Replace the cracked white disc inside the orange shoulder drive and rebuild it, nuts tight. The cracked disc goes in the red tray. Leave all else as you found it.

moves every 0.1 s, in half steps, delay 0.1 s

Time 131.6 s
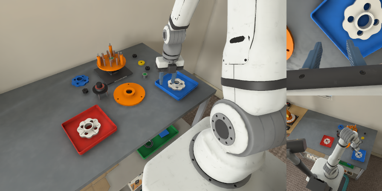C546 R531622390499600500599501517046e541482345

R568504547
R537502526
hold
hold
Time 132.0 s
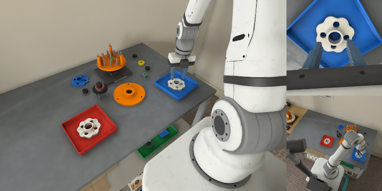C546 R543623398500600500598500517046e548485350

hold
R500516502
R499532504
R500540502
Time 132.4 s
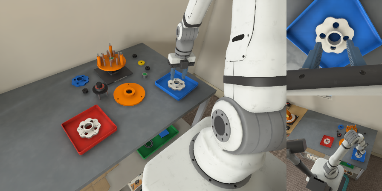C546 R542626398500600500598500517046e548486353

R500534502
R500526498
R500520500
R500512500
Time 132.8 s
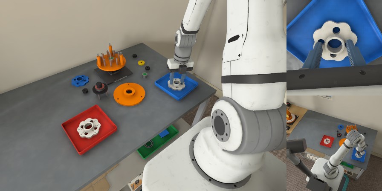C546 R542632398500600500598500517046e548490357

hold
hold
R500500500500500500480
hold
hold
